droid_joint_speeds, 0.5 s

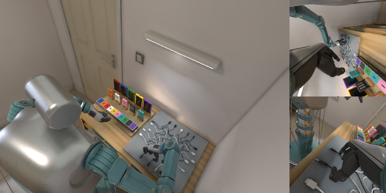R joints 8 58 -10 94 98 -85 -67, 330 -360 834, -25 6 -97, 21 98 1, 34, tips 15 13 109, 15 80 110, 7 44 74. L joints 55 35 -66 143 37 -61 -34, 359 -19 1024, 73 -30 -62, 38 92 0, 16, tips 15 -25 124, 15 -69 125, 6 -44 74. Torso joints 319. Base. Camera -102 -440 1843, 65 26 -71, 45 -89 9

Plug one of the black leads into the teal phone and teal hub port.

[-0.02, 0.03, 0.01, -0.06, 0.02, -0.06, -0.14, 0.81, 0.004, 0.020, -0.005, 0.004, -0.020, -0.007, 0.000, 0.000, 0.000, 0.00, 0.00, 0.00, 0.00, 0.00, 0.00, 0.00, 0.83, 0.000, 0.000, 0.000, 0.000, 0.000, 0.000, 0.000, 0.000, 0.000, 0.000, 0.000, 0.000, 0.000]
